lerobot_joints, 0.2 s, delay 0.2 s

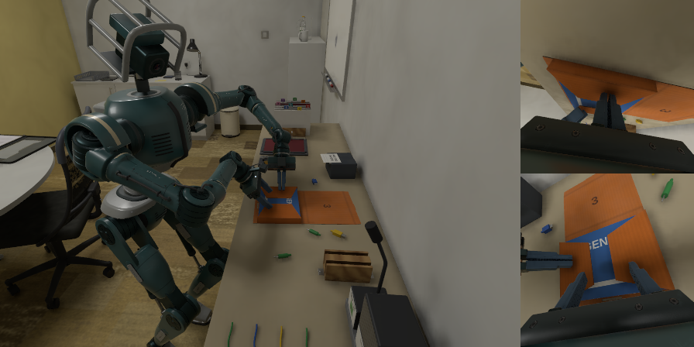R joints 69 -1 -99 103 -150 75 93, 372 171 827, 50 39 -78, 40 -90 -19, 75. L joints 47 84 -73 116 -75 40 128, 382 274 817, 25 -57 -78, 92 38 1, 3. Torso joints 347. Base. Camera 762 -697 1435, -39 79 -47, 90 43 -2
{"right_j1.pos": 69.2, "right_j2.pos": -1.5, "right_j3.pos": -98.5, "right_j4.pos": 103.3, "right_j5.pos": -149.6, "right_j6.pos": 74.9, "right_j7.pos": 92.9, "right_grip.pos": 69, "left_j1.pos": 47.3, "left_j2.pos": 84.1, "left_j3.pos": -73.1, "left_j4.pos": 116.4, "left_j5.pos": -74.7, "left_j6.pos": 39.6, "left_j7.pos": 127.9, "left_grip.pos": 3, "t1.pos": 347.2, "forward.pos": 0.0, "left.pos": 0.0, "turn_left.pos": 0.0}

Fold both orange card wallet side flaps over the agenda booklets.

{"right_j1.pos": 68.3, "right_j2.pos": -10.7, "right_j3.pos": -105.5, "right_j4.pos": 99.3, "right_j5.pos": -159.1, "right_j6.pos": 86.1, "right_j7.pos": 96.5, "right_grip.pos": 77, "left_j1.pos": 47.3, "left_j2.pos": 84.1, "left_j3.pos": -73.2, "left_j4.pos": 116.4, "left_j5.pos": -74.7, "left_j6.pos": 39.6, "left_j7.pos": 127.9, "left_grip.pos": 6, "t1.pos": 347.1, "forward.pos": -0.2, "left.pos": -0.1, "turn_left.pos": 0.0}
